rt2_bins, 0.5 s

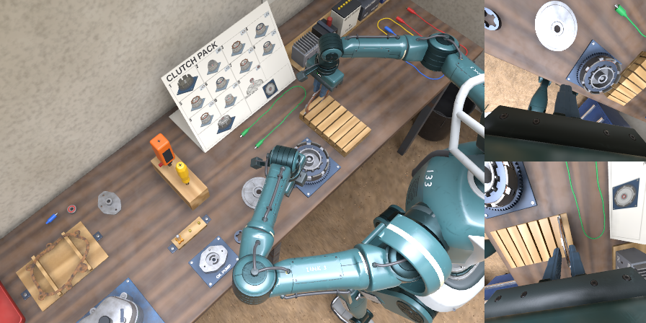R 553 -102 119, 2 2 -100, 100 0 2, 16. L 382 192 144, -2 -20 -98, 32 -93 18, 0. Base. Camera 82 597 1328, 34 -27 -90, -68 -74 -4

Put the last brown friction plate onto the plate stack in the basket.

0 128 128 128 128 128 128 255 128 128 128 128 128 128 254 128 128 128
